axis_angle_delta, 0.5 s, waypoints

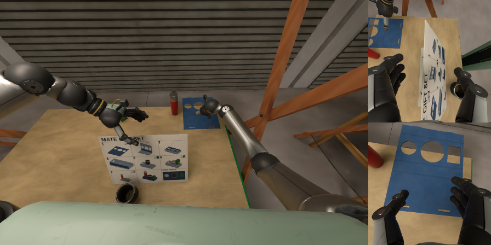R 731 -117 110, 57 5 -82, 25 -96 11, 89, tips 0 -55 145, 23 52 147, 0 52 147, -23 52 147. L 412 202 341, 2 -62 -79, -100 -2 -1, 106, tips 0 62 145, 23 -61 146, 0 -61 147, -23 -61 147. Base. Head 2 52. Camera 129 5 759, 61 2 -79, 3 -100 0

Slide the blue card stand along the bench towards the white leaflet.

right position: 0.0 -0.1 0.0; rotation: 0.38 0.93 0.00 0.1; gripper: 9.0; thumb: 0.0 -0.1 0.0; index: 0.0 0.1 0.0; middle: 0.0 0.1 0.0; ring: 0.0 0.1 0.0
left position: 0.0 -0.1 0.0; gripper: 10.6; thumb: 0.0 0.1 0.1; index: 0.0 0.1 -0.1; middle: 0.0 0.0 0.0; ring: 0.0 -0.1 0.0
base: 0.9 0.3 0.0
